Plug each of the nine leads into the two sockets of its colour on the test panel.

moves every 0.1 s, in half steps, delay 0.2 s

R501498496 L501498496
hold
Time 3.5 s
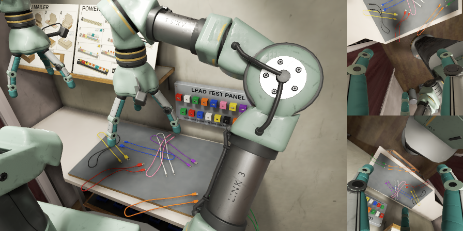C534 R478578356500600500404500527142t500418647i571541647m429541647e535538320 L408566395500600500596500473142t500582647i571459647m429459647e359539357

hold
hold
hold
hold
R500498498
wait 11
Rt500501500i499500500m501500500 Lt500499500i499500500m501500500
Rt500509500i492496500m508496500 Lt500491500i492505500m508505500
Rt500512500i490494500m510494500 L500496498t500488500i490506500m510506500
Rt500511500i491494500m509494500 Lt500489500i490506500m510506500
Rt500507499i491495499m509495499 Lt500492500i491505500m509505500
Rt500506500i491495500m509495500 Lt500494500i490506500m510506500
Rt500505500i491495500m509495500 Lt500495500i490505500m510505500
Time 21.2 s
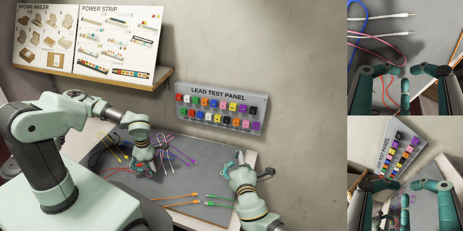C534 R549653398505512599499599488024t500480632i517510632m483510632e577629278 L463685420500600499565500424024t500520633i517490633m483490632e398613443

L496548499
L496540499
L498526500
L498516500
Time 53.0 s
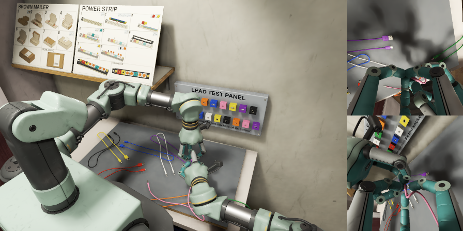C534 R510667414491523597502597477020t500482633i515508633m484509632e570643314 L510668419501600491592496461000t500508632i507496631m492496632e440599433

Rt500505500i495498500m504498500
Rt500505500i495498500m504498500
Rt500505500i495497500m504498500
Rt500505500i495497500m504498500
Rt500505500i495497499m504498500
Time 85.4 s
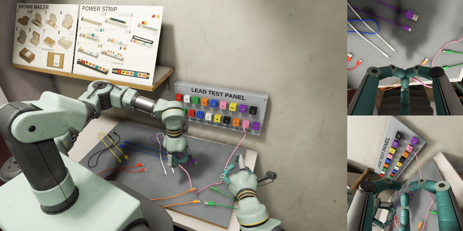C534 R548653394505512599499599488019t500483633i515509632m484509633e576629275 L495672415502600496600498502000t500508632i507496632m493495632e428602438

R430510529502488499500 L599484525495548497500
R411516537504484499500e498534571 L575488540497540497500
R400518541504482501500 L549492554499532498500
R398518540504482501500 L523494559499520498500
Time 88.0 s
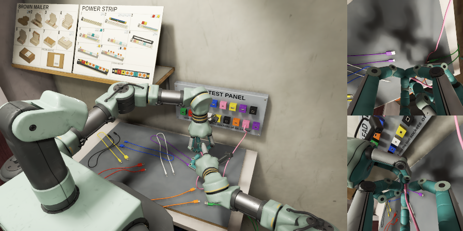C534 R520666423490524597503597476019t500483633i515509633m484509633e572636314 L520668428501600491592495462000t500508632i507496632m493495632e449600428

hold
Rt500505500i496497500m504498500
hold
Rt500505500i496497500m504497500
Rt500505500i495498500m505497500
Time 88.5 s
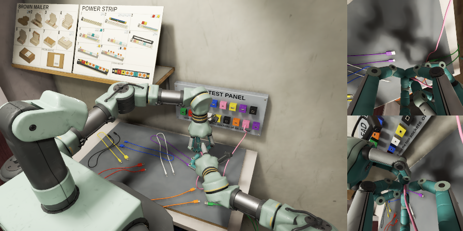C534 R520666424490524597503597476017t500484633i514508633m485509633e572637315 L520668428501600491592495462000t500508632i507496632m493495632e449600428

Rt500505500i495498500
Rt500505500i495498500m505498500
Rt500503498i496498497m504498497
Rt500508493i489493490m512493490
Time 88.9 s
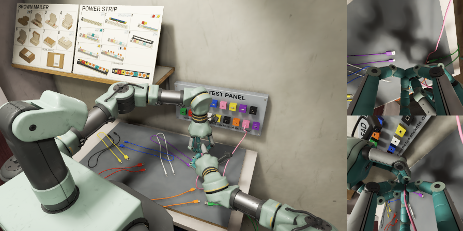C534 R520666424490524597503597476005t500490633i509505633m490505633e572637315 L520668428501600491592495462000t500508632i507496632m493495632e449600428

Rt500513488i482489482m518489482
Rm518490483
Rt500509492i486492487m514492488
hold
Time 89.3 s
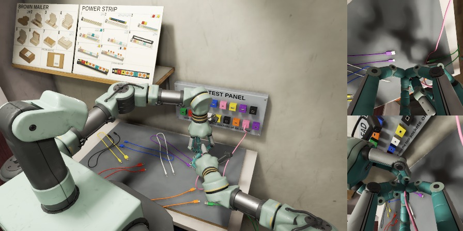C534 R520666424490524597503597476002t500492632i508505633m491505632e572637315 L520668428501600491592495462000t500508632i507496632m493495632e449600428

Rt500509493
Ri486492488m514493488
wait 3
Lt500498499i497502498m503502498
Lt500499499i499501499m501501499
Lt500501500i501500500m499500500
L496498499t500502500i502499500m498499500
Lt500504500i503498500m497498500
Lt500505500i504498500m496497500
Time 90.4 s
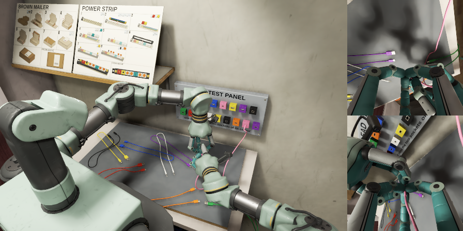C534 R520666424490524597503597476002t500492632i508505632m491504632e572637315 L520668428501600491592495462001t500508632i507496632m492495632e449600428

Lt500507500i506496500m494497500
hold
hold
Li502499501
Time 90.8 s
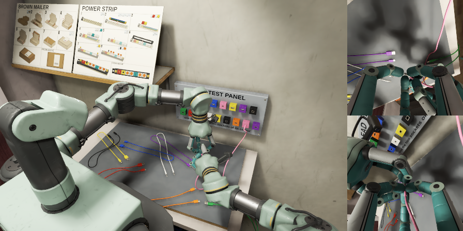C534 R520666424490524597503597476002t500492632i508505632m491504632e572637315 L520668428502600491592495462009t500513632i510494632m489493632e449600428

L496496499t500501500
L497492503
L496484509502500500500
L494476515506500501500
L486470515510502502500
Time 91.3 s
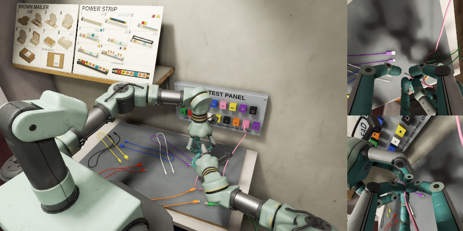C534 R520666424490524597503597476002t500492632i508505632m491504632e572637315 L520668428501600491592495462018t500517632i515491633m485491632e449600428

L461472507514502501500
L427478497516500502500
Ri485493487 L389486485
L359492478
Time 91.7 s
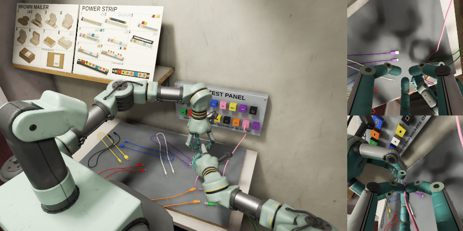C534 R520666424490524597503597476002t500492632i508505632m491504632e572637315 L518664431500600495592498461019t500517632i515491633m485491632e447597428

L342498472502500500500
L342498472
Rm515494488 L364500475
R498496500 L394498480
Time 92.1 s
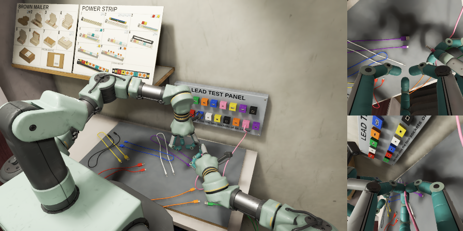C534 R520666423490524597503597476002t500492632i508505632m491505632e572637315 L502663429500600501592500461019t500517632i515491633m485491632e429593436

R501488502502504500500 L434500485
R507478506506510501500
R516458512510522500500
R525440518515532499500 L497498497
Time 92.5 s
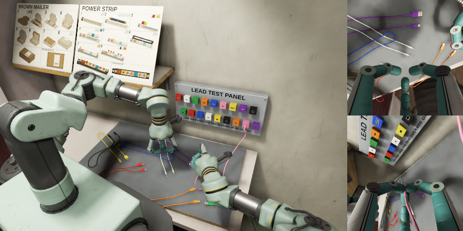C534 R520666424490524597503597476002t500492632i508505632m491505632e572637315 L481663425501600501592500461019t500517632i515491633m485491632e413592440

R533418526519544498500e481512545
R537404533523550497500
R540398538525554498500
R543400545524552495500t500510492i483492485m517493486
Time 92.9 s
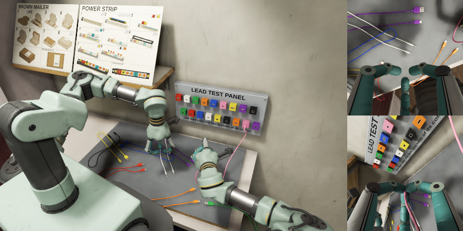C534 R523660426501519598500598481002t500492632i508505632m491505632e570638319 L479663425500600500592500461019t500517632i515491633m485491632e411592440

R545414554519546496500t500512491i481491483m518492484
R545432562515536495500t500513490i480490481m520491482
R543452570509524496500t500510493i483492485m516493487
R541470573507514497500t500509494i485493487m515494488
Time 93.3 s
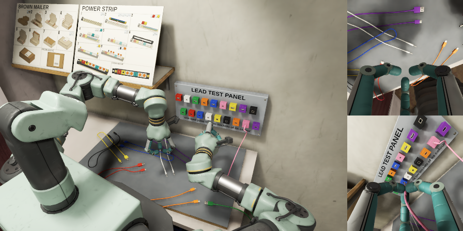C534 R531644433529506596498600494002t500492632i508505632m491505632e564641330 L479663425500600500592500461019t500517632i515491633m485491632e411592440

R534482567
R528490558e488472532
R520494539
R513494525
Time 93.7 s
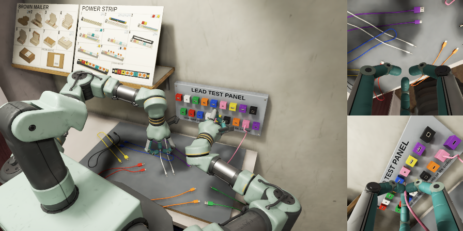C534 R539637445542500591500600500002t500492632i508505632m491505632e560639338 L479663425500600500592500461019t500517632i515491633m485491632e412592440

hold
hold
hold
hold
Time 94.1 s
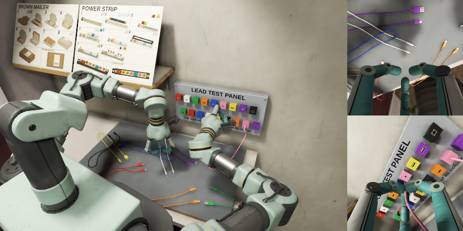C534 R541636451542500591500600500002t500492632i508505632m491505632e559636341 L479663425500600500592500461019t500517632i515491633m485491632e411592440

hold
hold
L500496498
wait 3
R503498503498498501500 L500498498
R507498512496498501500
R513496522491498502500
R516496528491496504500
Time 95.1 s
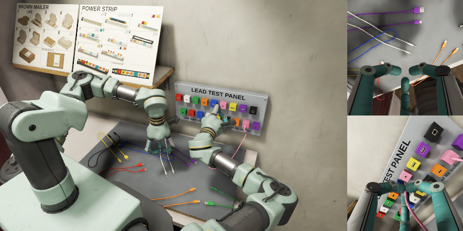C534 R541636451542500591500600500002t500492632i508505632m491505632e559636341 L479663425500600500592500461019t500517632i515491633m485491632e412592440

R516496526491496504500
R513496522t500508494i484493486
R510498519
R509498516
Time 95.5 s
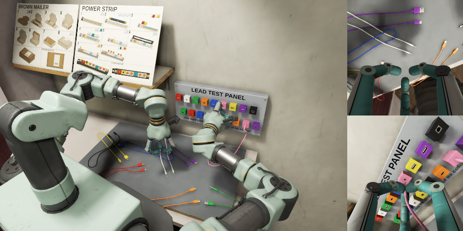C534 R543636455540504591498600496002t500492632i508505632m491505632e559632343 L479663425500600500592500461019t500517632i515491633m485491632e412592440

R510496519
R510496521t500509494i483492485m516494487
R511496525t500510493i481491483m518492485
R511498525t500512492i480490481m520491483
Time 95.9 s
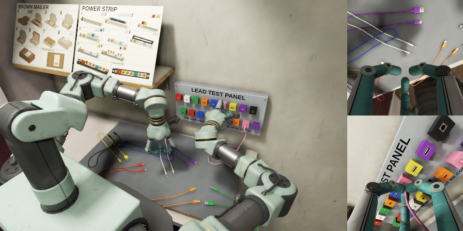C534 R545636458539506592498600494003t500492632i508505632m491505632e558631344 L479663425500600500592500461019t500517632i515491633m485491632e412592440

R510498521t500512491i479490480m520490482
hold
Rt500513489i481488482m519489482
R504498507
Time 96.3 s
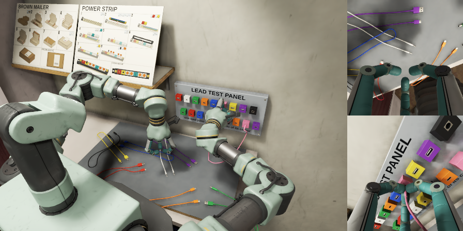C534 R546636461539506592498600494003t500492632i508505632m491505632e557630346 L479663424500600501592500461019t500517632i515491633m485491632e412592440

R503498503
R500498500
R500498498
L499498498
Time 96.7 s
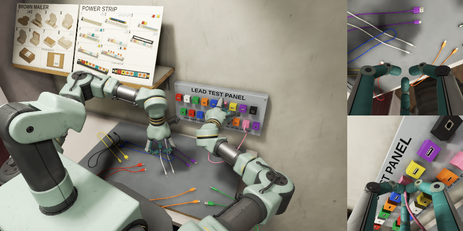C534 R547636461539506592498600494003t500492631i508505631m491505632e557630346 L479663425500600500592500461019t500517632i515491633m485491632e412592440

hold
hold
hold
hold
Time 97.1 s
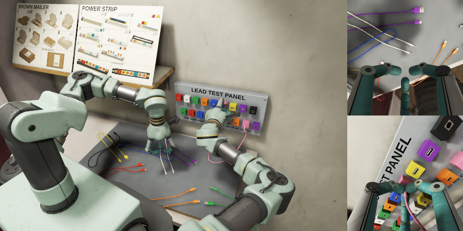C534 R546636461539506592498600494003t500492631i508505632m491505632e558630345 L479663425500600500592500461019t500517632i515491633m485491632e412592440

R500498500t500507495i489494492m510494492
Rt500500499i499500500m501500500
Rt500498500i501501500m499501500
Rt500497500i502501500m498502500
Rt500496500i503502500m497502500
Rt500493500i506503500m494503500
Rt500494501
Rt500496501i503502501m497502501
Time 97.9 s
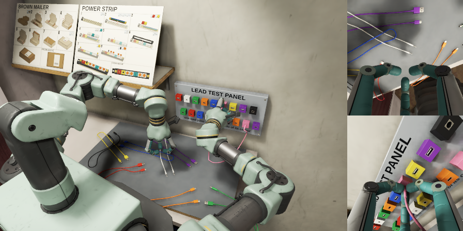C534 R547636461539506592498600494008t500489631i510506632m489506632e558630345 L479663425500600500592500461019t500517632i515491633m485491632e412592440

hold
hold
R497496495
R496496489
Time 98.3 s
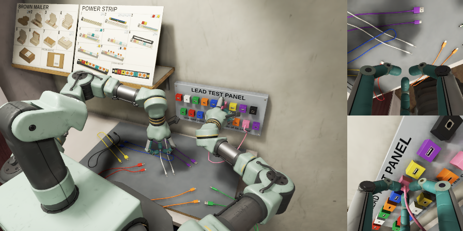C534 R547636461539506592498600494019t500483632i515509632m485509632e558630345 L479663425500600500592500461019t500517632i515491633m485491632e412592440

R489494477502502499500
R482492461
R473488440507502497500
R465482422509504496500
R455480403
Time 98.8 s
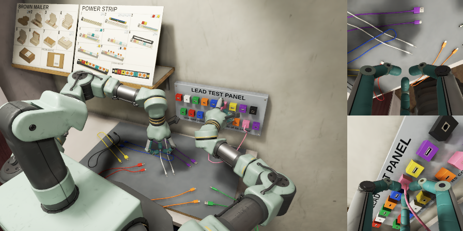C534 R545636459540505592498600495020t500483632i515509633m485509633e558631344 L479663425500600500592500461019t500517632i515491633m485491632e412592440

R449476392e517528461
R452482380502498499500t500496500i503502500m497501500e521524452 L503502497500504500500t500503500i503499500m497498500
R463492375500494498500e531518435 L512510493500510500500
R487514372498486500500 L528526486500522500500
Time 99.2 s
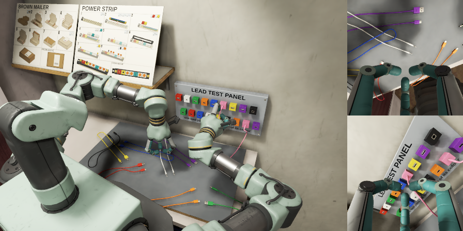C534 R539634445541502591499600498020t500483632i515509633m485509633e561636338 L479663425500600500592500461019t500517632i515491633m485491632e412592440

R513534372494478501500 L548544478500536500500
R538554371491470504500 L566558470500548500500
R551564370489464504500 L580570465500556500500
R554568371489462504500 L583572470500560500500
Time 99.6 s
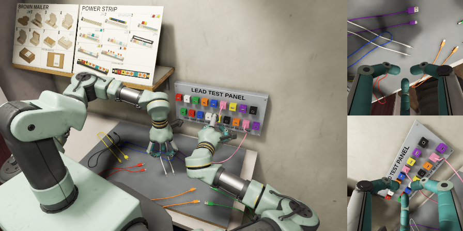C534 R536635426536502593500600498026t500479632i518511633m482510633e567638325 L483667423500600500588500453025t500520632i517490633m482490632e416594440

R552568372487462503500 L580568484500562500500
R544560389489466502500 L573552513500564498500
R532548413489474502500 L563536545500564498500
R519532443494482501500 L557522573500560498500
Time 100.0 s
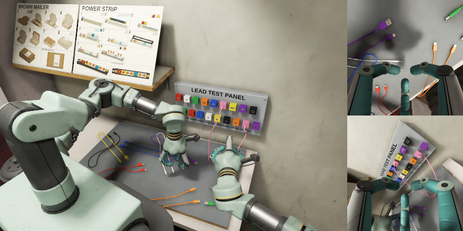C534 R543644408520507598499600493026t500479632i518511633m482510633e576633293 L494677419499600500572501431025t500520632i518490633m482490632e430600437

L551512590500552498500
R501506488 L541506588500540498500
L531502571500526498500
L518498545
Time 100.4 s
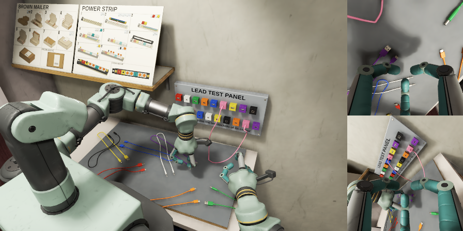C534 R548652394506512599500599488026t500479632i518511633m482510633e576629275 L506683428499600500541500409025t500520632i518490633m482490632e439604434

hold
L502496509
hold
hold
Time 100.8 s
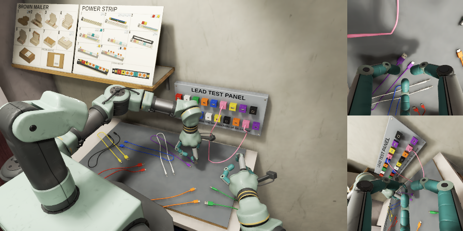C534 R549653394505512599500599488026t500479632i518511633m482510633e576629274 L510684437500600500531500405025t500520632i518490633m482490632e442605432

hold
L496498499
hold
R498496501
R495496503
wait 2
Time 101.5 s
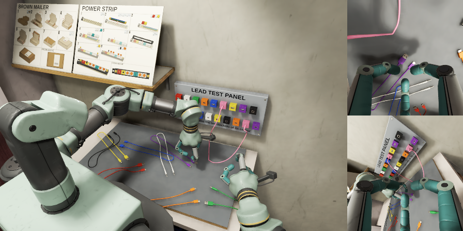C534 R548653394505512599500599488026t500479632i518511633m482510633e576629274 L510684438500600500531500405025t500520632i518490633m482490632e442605432

hold
L500504498500490500500
L507512497500480500500
L513526495500462500500
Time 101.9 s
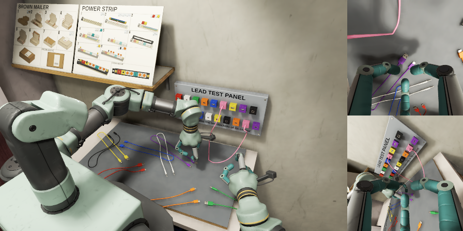C534 R548652394505512599500599488026t500479632i518511633m482510633e576629275 L510684438500600500531500405025t500520632i518490633m482490632e442605432

L520536494500450500500
L520542494500446500500
L518542494500452500500
L511536496500468500500
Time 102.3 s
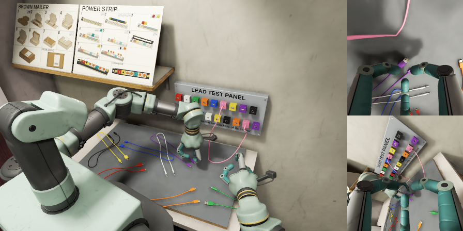C534 R548652394505512599500599488026t500479632i518511633m482510633e576629275 L512686437500600500542500409025t500520632i518490633m482490632e445608431

L503530497500482500500
L499520498
L496514499t500495500i496502500m503502500
L496508499t500494500m503502501
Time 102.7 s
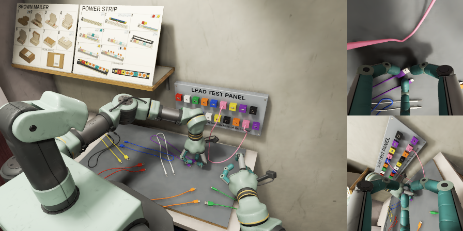C534 R548653394505512599500599488026t500479632i518511633m482510633e576629275 L515694437499600500564500423025t500520632i518490633m482490632e448613429

Li495502500m502502501
Lt500496500i499500500m498499502
L496506499500500498500t500500499i497501498m500500501
Lt500499498i495503496m503502499
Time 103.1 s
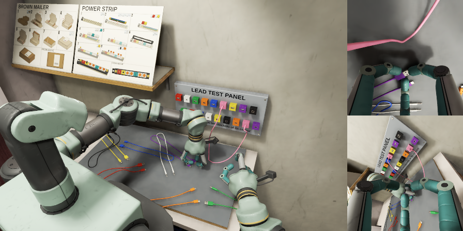C534 R548652394505512599500599488026t500479632i518511633m482510633e576629275 L515695437499600500565500424017t500515633i515492633m486491631e449614429

hold
hold
L497504497
hold
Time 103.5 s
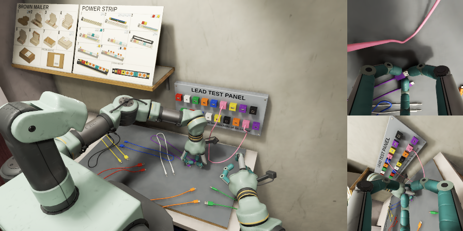C534 R548652394505512599500599488026t500479632i518511633m482510633e576629275 L515695437499600500565500424016t500515632i515492633m486492631e448614429

Li494501497
hold
Lt500499500
hold
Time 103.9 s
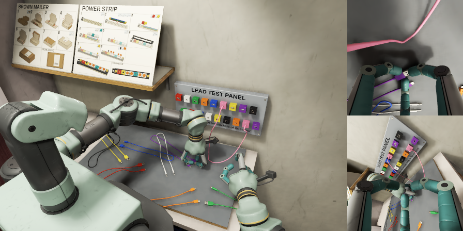C534 R548652394505512599500599488026t500479632i518511633m482510633e576629275 L515695437500600500565500424016t500515631i515492632m486492631e449614429

Lm503501499
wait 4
L494502499i494501497
L494498499
L495488497
L494476492500496500500
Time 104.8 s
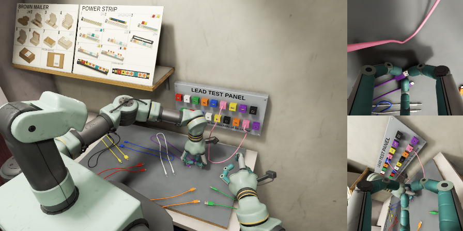C534 R548652394505512599500599488026t500479632i518511633m482510633e576629275 L515695437500600500565500424016t500515632i515492632m486492631e449614429

L490464479500484500500m504501498
L485458466502470500500t500499499i496502497m504501498
L480462452502450500500
L476468445501432502500
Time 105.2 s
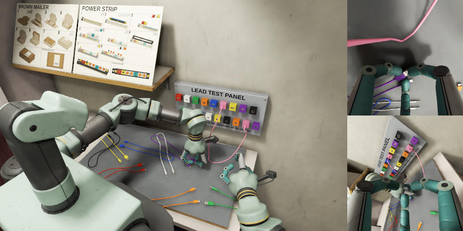C534 R548653394505513599500599488026t500479632i518511633m482510633e576629275 L515693436500600500566500424016t500515631i514492632m485492631e448612429

L474474445501420502500
R498498500 L476476445501412502500t500501501i497500499m502501499e490498506
L478478446501410502500
L478478446499408504500t500500501i496501498m503501499
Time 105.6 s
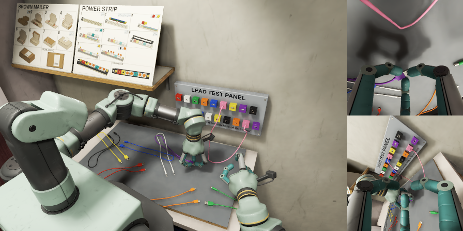C534 R548652394505512599500599488026t500479632i518511633m482510633e576629275 L512687428499600501587502450015t500514631i514493632m485492631e445608431

L477478448499408504500t500499500
L481476448499406504500t500499499
L490474457499406504500i496501498m504501498
L504470466499406504500
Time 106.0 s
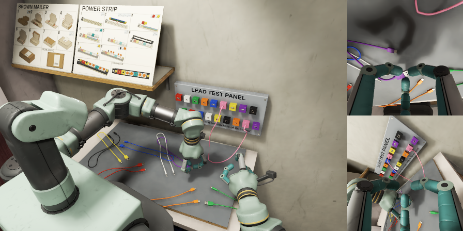C534 R548653394505512599500599488026t500479632i518511633m482510633e576629275 L509684420497600500600503497015t500515632i514493632m485492632e443608432

L519464478499406504500
L531462489499408504500
L538458494500408502500
L540458497498410501500
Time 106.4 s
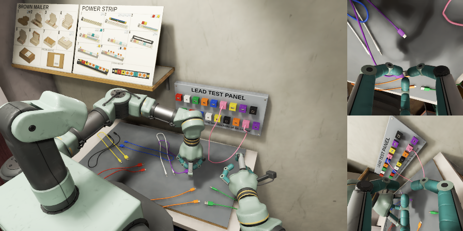C534 R548653394505512599500599488026t500479632i518511633m482510633e576629275 L509680414495600498588505547015t500514631i514494632m485492632e444608431

L540456497498410501500
R494496501 L539458501498410501500
R487498503500496500500 L536460504498408500500
R476502507500494500500 L530466511498408500500
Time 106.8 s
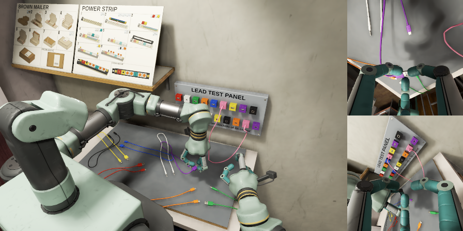C534 R548653394505512599500599488026t500479632i518511633m482510633e576629275 L515674413496600494555507583015t500514631i514494632m485492632e449607429

R454508512502490500500 L520474529498416500500
R434512520502486500500 L508482547498428500500
R416516524504482501500 L498490555498448500500
R407518530504478501500 L493494550500468500500
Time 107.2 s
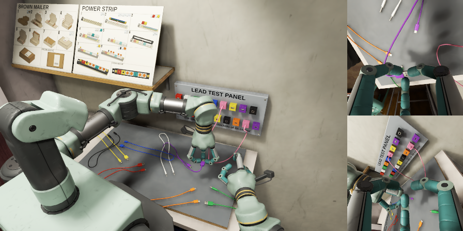C534 R547653395503512599500599488026t500479632i518511633m482510633e576630276 L521669414499600492514508599015t500514631i514494632m485492632e451606427

R405520529504478499500e496534563 L493496531m503501498
R410518526504480499500 L494496515500494500500t500501501i497500499m502501499
R428514520502484499500
R447508515502488500500
